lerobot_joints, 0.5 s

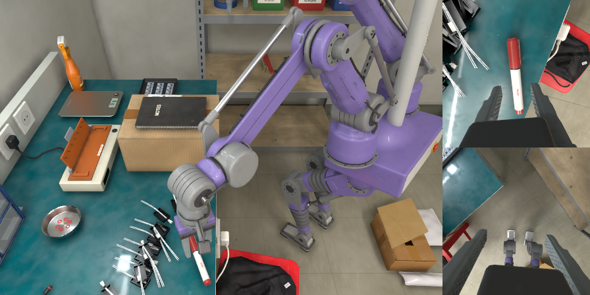R joints -28 38 55 -5 81 28, 508 88 320, 0 0 -100, 0 -100 0, 80. L joints 86 40 118 10 89 -109, -6 774 64, 0 0 -100, -39 -92 0, 39. Torso joints 238. Camera -301 997 764, 50 -51 -70, -71 -70 1
{"right_j1.pos": -27.6, "right_j2.pos": 37.9, "right_j3.pos": 55.0, "right_j4.pos": -4.5, "right_j5.pos": 81.4, "right_j6.pos": 27.9, "right_grip.pos": 100, "left_j1.pos": 85.9, "left_j2.pos": 39.9, "left_j3.pos": 118.5, "left_j4.pos": 9.7, "left_j5.pos": 89.4, "left_j6.pos": -108.7, "left_grip.pos": 49, "t1.pos": 237.6}

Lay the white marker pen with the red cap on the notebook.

{"right_j1.pos": -27.7, "right_j2.pos": 38.1, "right_j3.pos": 55.0, "right_j4.pos": -4.6, "right_j5.pos": 81.4, "right_j6.pos": 28.0, "right_grip.pos": 100, "left_j1.pos": 85.4, "left_j2.pos": 42.4, "left_j3.pos": 122.3, "left_j4.pos": 9.7, "left_j5.pos": 89.3, "left_j6.pos": -108.3, "left_grip.pos": 49, "t1.pos": 237.6}
